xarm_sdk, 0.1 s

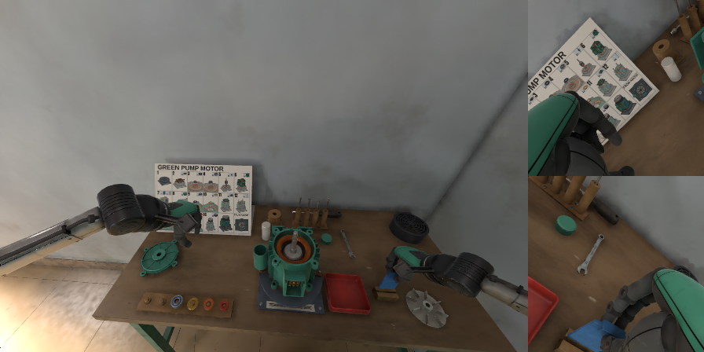R 443 -337 130, 0 -1 -100, 100 4 0, 7, tips 15 35 124, 24 56 125, 6 57 125, -10 41 57, -22 41 51. L 400 230 280, 1 -1 -100, -99 14 -1, 13, tips 15 -27 124, 15 -67 125, 7 -44 74, -10 -40 66, -21 -40 59. Base. Camera 98 9 691, 82 9 -57, 11 -99 0
right.set_servo_cartesian([443.2, -337.5, 129.5, 180.0, 0.4, 92.5])
right.set_gripper_position(58)
right.move_thumb(14.6, 35.2, 124.0)
right.move_index(24.3, 56.3, 125.2)
right.move_middle(6.3, 57.1, 125.1)
right.move_ring(-9.6, 41.5, 56.6)
right.move_little(-21.7, 41.5, 51.4)
left.set_servo_cartesian([399.7, 229.5, 279.7, -179.4, -0.4, -98.1])
left.set_gripper_position(119)
left.move_thumb(14.8, -26.8, 124.1)
left.move_index(15.2, -67.1, 125.5)
left.move_middle(6.6, -43.5, 74.0)
left.move_ring(-10.0, -39.9, 66.3)
left.move_little(-21.2, -39.6, 59.1)
base.move(0.0, 0.0, 0.0)

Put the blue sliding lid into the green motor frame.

right.set_servo_cartesian([433.4, -299.8, 164.8, 180.2, 0.4, 92.6])
right.set_gripper_position(0)
right.move_thumb(16.9, 56.0, 115.9)
right.move_index(21.9, 45.7, 120.8)
right.move_middle(5.6, 47.8, 120.8)
right.move_ring(-9.7, 41.9, 55.9)
right.move_little(-21.5, 41.8, 50.7)
left.set_servo_cartesian([399.6, 229.7, 279.7, -179.4, -0.4, -98.1])
left.set_gripper_position(122)
left.move_thumb(14.9, -26.7, 124.1)
left.move_index(14.6, -67.3, 125.5)
left.move_middle(6.6, -43.5, 74.1)
left.move_ring(-10.0, -39.9, 66.5)
left.move_little(-21.0, -39.6, 59.1)
base.move(0.0, -0.1, 0.0)
